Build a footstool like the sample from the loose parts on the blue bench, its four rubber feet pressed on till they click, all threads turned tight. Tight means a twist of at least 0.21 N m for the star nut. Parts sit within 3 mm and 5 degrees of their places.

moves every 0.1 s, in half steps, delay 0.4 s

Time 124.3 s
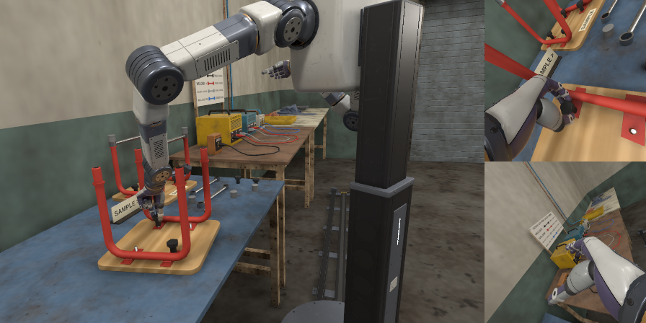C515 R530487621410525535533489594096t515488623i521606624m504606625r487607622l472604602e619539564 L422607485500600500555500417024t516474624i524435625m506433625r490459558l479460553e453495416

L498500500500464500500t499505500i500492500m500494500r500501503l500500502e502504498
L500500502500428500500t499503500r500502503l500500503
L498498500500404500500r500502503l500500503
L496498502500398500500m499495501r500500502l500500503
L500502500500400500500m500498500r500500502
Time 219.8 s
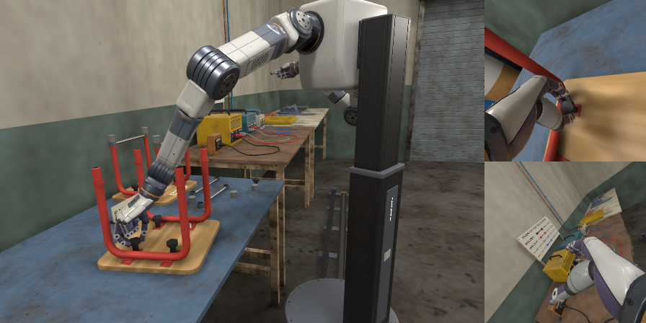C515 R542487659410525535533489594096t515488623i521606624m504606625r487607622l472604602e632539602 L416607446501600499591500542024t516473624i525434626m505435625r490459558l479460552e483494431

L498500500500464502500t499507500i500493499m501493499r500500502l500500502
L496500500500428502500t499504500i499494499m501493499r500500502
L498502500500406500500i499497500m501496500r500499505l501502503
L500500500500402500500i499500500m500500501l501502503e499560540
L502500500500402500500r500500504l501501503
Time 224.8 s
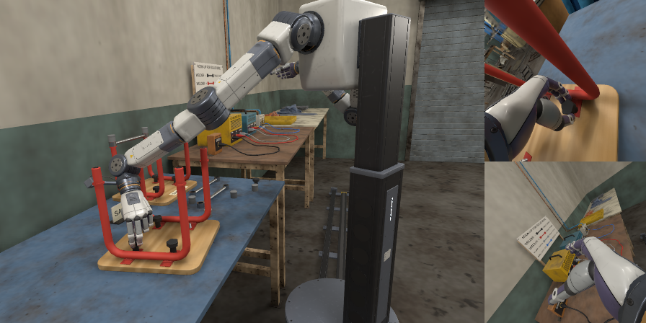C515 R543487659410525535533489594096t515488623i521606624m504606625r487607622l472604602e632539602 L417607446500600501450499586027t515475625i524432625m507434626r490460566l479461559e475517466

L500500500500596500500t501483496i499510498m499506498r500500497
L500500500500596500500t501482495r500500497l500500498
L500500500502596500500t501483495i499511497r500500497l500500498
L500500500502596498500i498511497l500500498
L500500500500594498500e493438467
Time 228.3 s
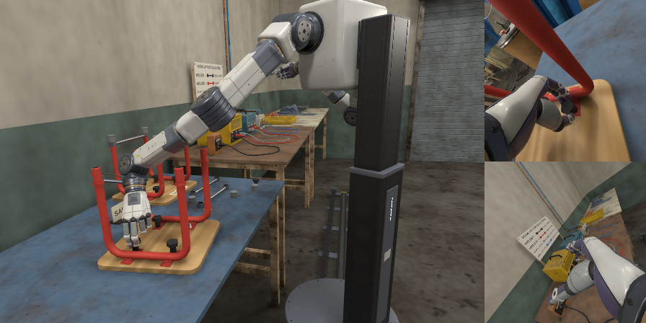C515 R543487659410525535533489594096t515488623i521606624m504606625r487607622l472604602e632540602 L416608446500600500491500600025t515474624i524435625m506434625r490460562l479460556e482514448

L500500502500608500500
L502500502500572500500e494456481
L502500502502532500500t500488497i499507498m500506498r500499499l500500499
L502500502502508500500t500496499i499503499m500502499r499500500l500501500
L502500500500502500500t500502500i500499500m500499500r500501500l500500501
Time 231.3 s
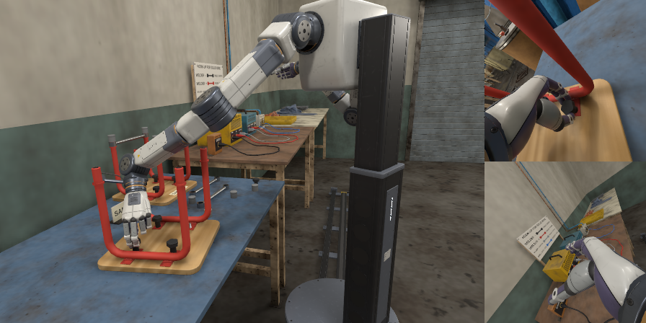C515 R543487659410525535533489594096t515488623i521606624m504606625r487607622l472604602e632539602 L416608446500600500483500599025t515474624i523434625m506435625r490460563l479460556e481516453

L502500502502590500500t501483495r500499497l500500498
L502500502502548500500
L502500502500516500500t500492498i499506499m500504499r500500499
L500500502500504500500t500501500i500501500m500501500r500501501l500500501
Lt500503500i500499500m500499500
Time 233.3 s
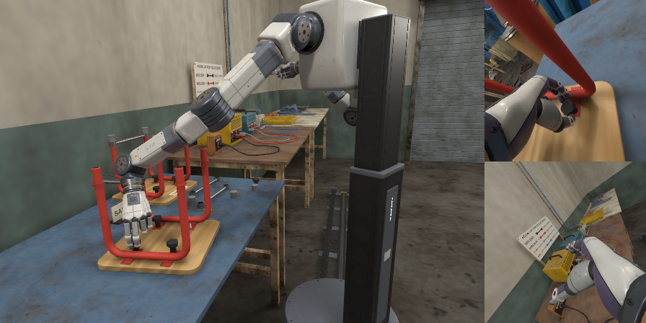C515 R542487659410525535533489594096t515488623i521606624m504606625r487607622l472604602e632540602 L416608445500600501459499591032t515477624i524429625m507429625r490460566l479461560e477518461

Li500502500
L500500500500508500500t501492499i499503499m500503499r500500499l500500499
L498500500500536500500t501482496i498508498m499509497r500500497l500500497
L500500498500562500500t502474492i498512496m499513495e535492417
L500500500500576500500i498513496r500500497
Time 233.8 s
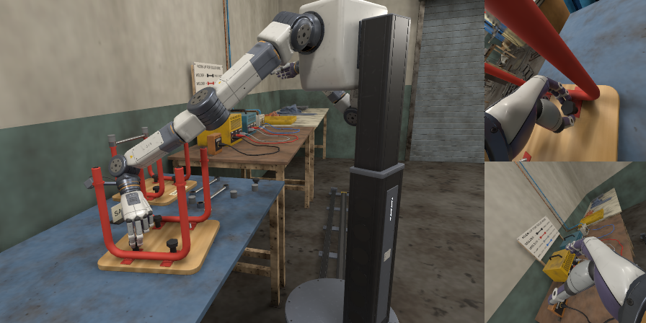C515 R543487659410525535533489594096t515488623i521606624m504606625r487607622l472604602e632540602 L417608446500600500449500586029t515478624i524434625m507433625r490460566l479461560e475517466

L502500500500578500500t502475492m500512496r500500497l501500498
L500500500502578498500t502472490i498515495m500513495l501499498
L502500500502574498500t502468488i498517494m500515494r500500497l501499498
L502500500500560500500t502466487i498518494m499516493r500500497l500500498
L502502500500548500500l500500498
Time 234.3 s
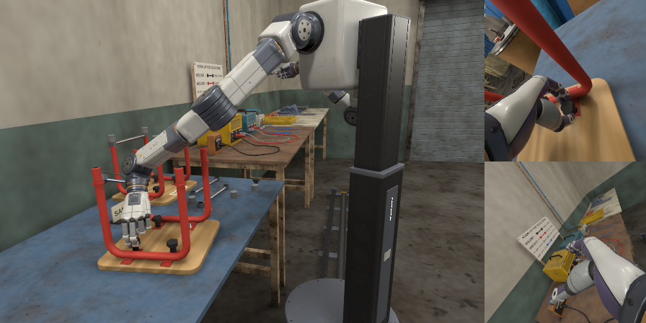C515 R543487659410525535533489594096t515488623i521606624m504606625r487607622l472604602e632539602 L416608446500600500489500599024t516474624i524435625m506435624r490460563l479460557e480516453

L502502500500542500500r500499497l500500498
L502502500500542500500t501467486i497518493l500499498
L500504500502542500500e498470480
L500504500502540500500
L500504498500540500500t499468487r500499499l500499499
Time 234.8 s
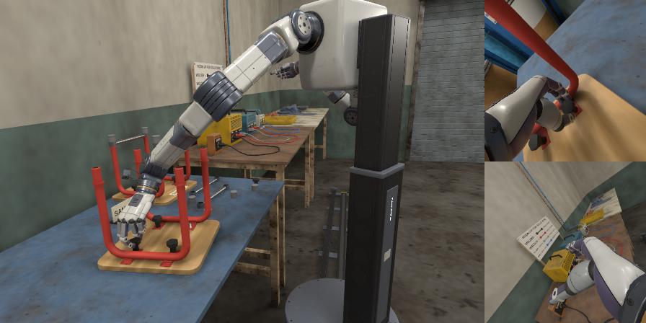C515 R543487659410525535533489594096t515488623i521606624m504606625r487607622l472604602e632539602 L416608446500600500542500591023t517473624i524435625m506435625r490460559l479460554e485508439

L500504500500542500500
L500504500500542500500
L500504502502542500500t497468487i497520493m500514494r499499499l500500499
L500504502502542498500
L500504502500538498500
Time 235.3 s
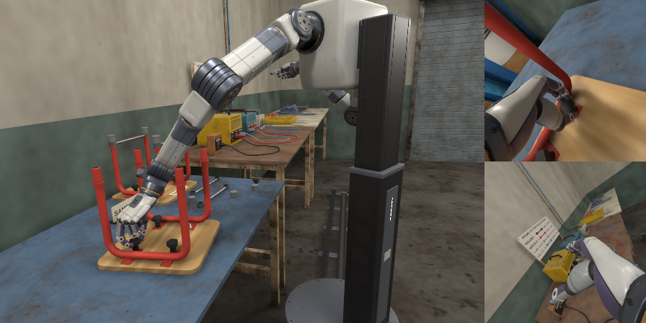C515 R543487659410525535533489594096t515488623i521606624m504606625r487607622l472604602e632539602 L417608445500600500571500570023t519473624i524433625m505436624r490459557l478458552e485501434

L500504504500522500500t496469487i498521493m500513494r500499500
hold
Lt494468487
hold
Lt498472489i499519493m500511495
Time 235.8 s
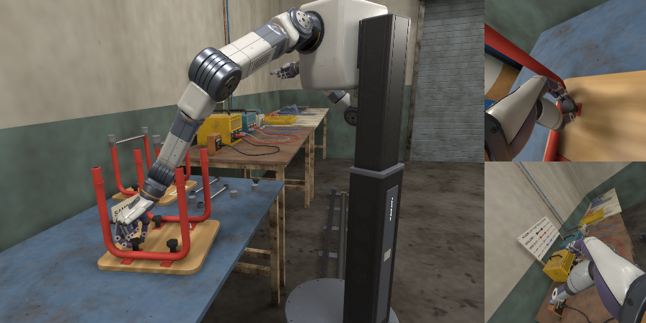C515 R543487659410525535533489594096t515488623i521606624m504606625r487607622l472604602e632539602 L417608445501600499590500543022t519472624i523433625m505438624r490458556l478458551e484495431

Lt497487496i500509498m500505498
Lt500501500i500499500m500499500
Lt500503500i499498500m500497500
Lt500505500i499496500m500496500
Lt499509500i500493500m501492500r500501502l500501501
Lt497507501i501493500m501491501r500500504l501502505
Lt497504501i501496500m502491501r500501504l500501504
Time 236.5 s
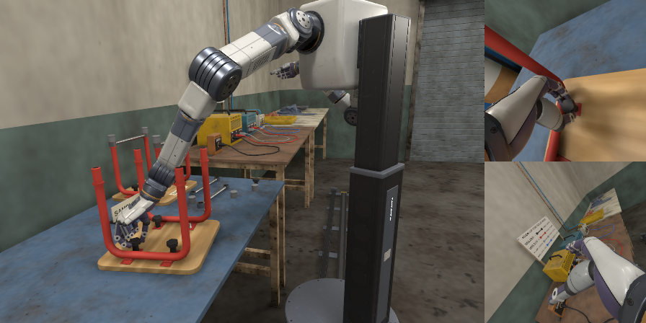C515 R543487659410525535533489594096t515488623i521606624m504606625r487607622l472604602e632539602 L417608445500600499591500542025t519473624i523431626m505436624r490457556l478458551e485495431

L498498498i501501500m501497501r500502507l501502504
L498490498t498499500i500503500l501501505
L498478498m500502500l501501504
L498472500r500500502
L500470502l500500501
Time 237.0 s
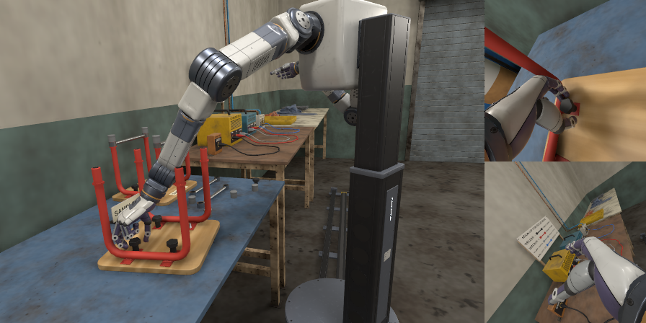C515 R543487659410525535533489594096t515488623i521606624m504606625r487607622l472604602e632539602 L417608446501600500591500542043t516482625i524423626m506424625r490458560l478460555e485496431

L500478502r500500501l500500501
hold
hold
L500500498
hold
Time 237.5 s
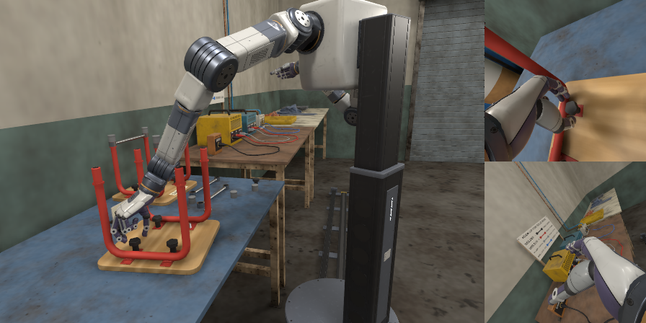C515 R543487659410525535533489594096t515488623i521606624m504606625r487607622l472604602e632539602 L417603446500600500591500542040t515481624i523426626m507425625r490460565l479461559e483490430

hold
L503492510500502500500t500503500i500497500m500497500
L506482525498504498500
L510468551498502496500
L518460576497498494500
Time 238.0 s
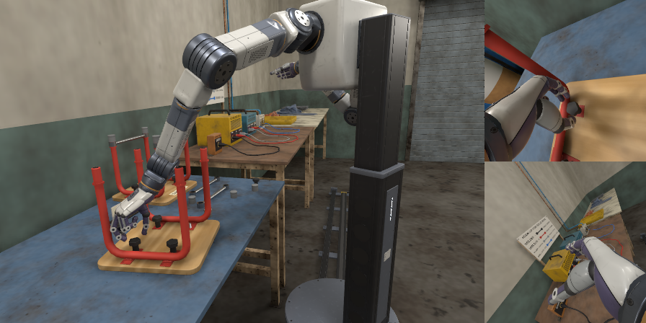C515 R543487659410525535533489594096t515488623i521606624m504606625r487607622l472604602e632539602 L417602445500600500591500542040t515481624i523426626m507425625r490460566l479461560e482488430

L526458595497496494500e479480514
L529458605497496494500e487500513
L533460607496496496500e495518512
L539464608498496496500
L543468606498498496500
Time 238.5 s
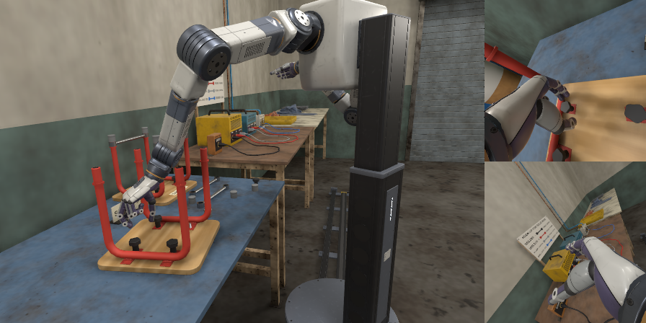C515 R542487659410525535533489594096t515488623i521606624m504606625r487607622l472604602e632539602 L420596457503600498591498542046t515483624i523423626m507423625r490460566l479461560e479483431

L547470606
L551474605500502498500
L555478603502506500500
L562484600502510502500
L568488598504512504500
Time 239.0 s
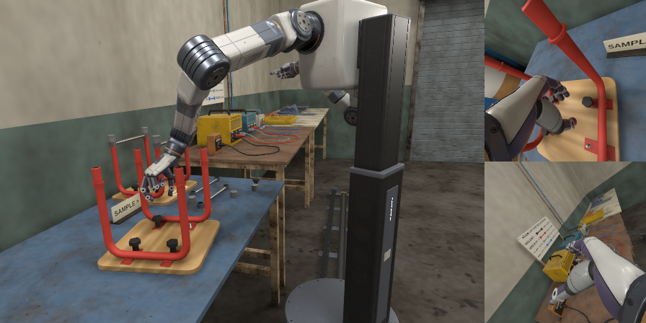C515 R543487659410525535533489594096t515488623i521606624m504606625r487607622l472604602e632539602 L429586484507600496589496544046t515484624i523423626m507423625r490460566l479461560e478488434

L572494597506516505500e513564539
L574498593506518505500e514560541
L578502591505520506500e518560544
L581506589505522508500e522562546
L583510587505524508500e524560548
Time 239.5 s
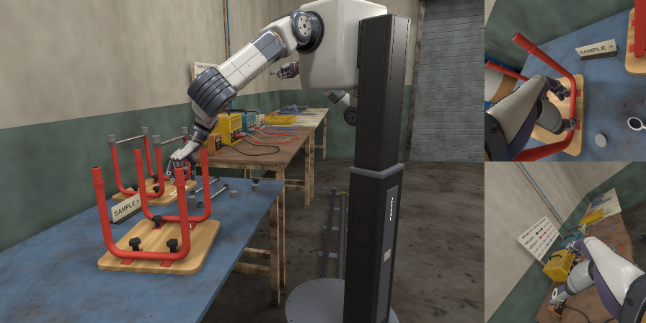C515 R542487659410525535533489594096t515488623i521606624m504606625r487607622l472604602e632539602 L445581510505600497592497538046t515484624i523423626m507423625r490460566l479461560e481506441

L583512585505524508500e528558553
L583514585505524508500e529554555
L583518585505524506500e531552559
L583520585503526506500e533550561
L579522585503526506500e533546565
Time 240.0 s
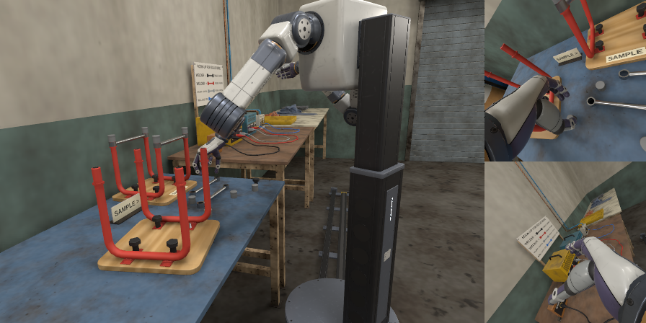C515 R543487659410525535533489594096t515488623i521606624m504606625r487607622l472604602e632540602 L465582533498600501598502520046t515484624i523423626m507423625r490460566l479461560e486521453

L577526587501524506500e532542571
L574526591500522504500e533536577
L570528592498522500500e535530581
L566530594498520498500e535526583
L560532596496518496500e535522585
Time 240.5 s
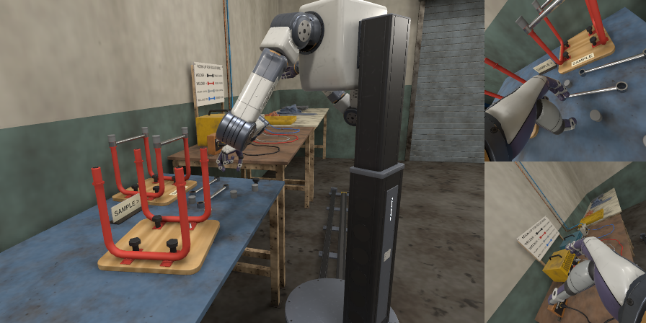C515 R543487659410525535533489594096t515488623i521606624m504606625r487607622l472604602e632540602 L485587555492600505600508498046t515484624i523423626m507423625r490460566l479461560e494535468

L556534597495518494500e534514589
L550536595495516492500e532508589
L541534586495514492500
L529526563497512492500
L519518540497510494500
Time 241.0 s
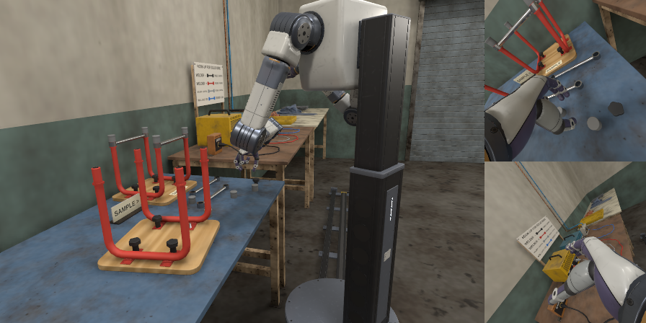C515 R543487659410525535533489594096t515488623i521606624m504606625r487607622l472604602e632539602 L502594579494600504598507480046t515484624i523423626m507423625r490460566l479461560e503542490

L507510517
hold
hold
L500500500
hold
